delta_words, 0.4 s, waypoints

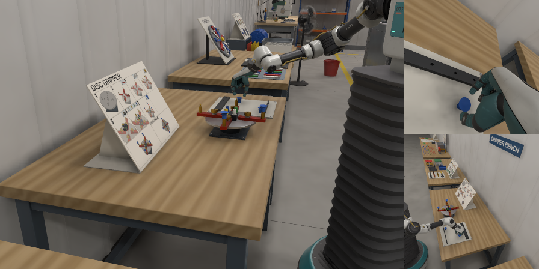R 189 452 1723, 0 100 -1, -85 0 53, 24, tips 15 20 124, 15 74 125, 7 43 74, -10 40 66, -21 39 59. Base. Camera 1327, 0 36 93, 100 -1 0

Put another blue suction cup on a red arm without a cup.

R right 1 down 32 away 2 tipaway 1 close 1t500499500i500500500m500500500r500500500l500500500 B500500500
